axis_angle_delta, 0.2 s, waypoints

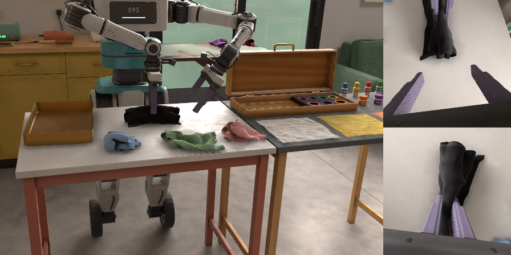R 408 34 52, 0 0 -100, 100 2 0, 18. L 413 202 71, -14 -53 -84, -98 -2 17, 100. Base. Camera 2111 -300 618, -90 27 -35, 27 96 3

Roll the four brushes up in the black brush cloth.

right position: 0.0 0.0 0.0; gripper: 1.5
base: 0.0 0.0 0.0
